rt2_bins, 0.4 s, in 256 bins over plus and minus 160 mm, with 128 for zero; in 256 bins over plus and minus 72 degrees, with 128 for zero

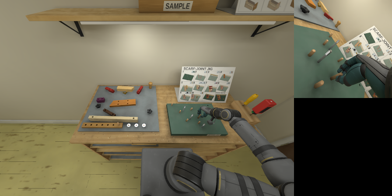R 392 -227 934, 8 -2 -100, 96 26 7, 6, tips 13 29 105, 20 48 105, 5 47 105. Base. Head 0 49. Camera 17 158 1544, 66 0 -75, 0 -100 0

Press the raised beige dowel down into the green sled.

0 129 128 146 125 147 128 204 128 125 128 128 132 128 128 132 128 128 128 128 128 128
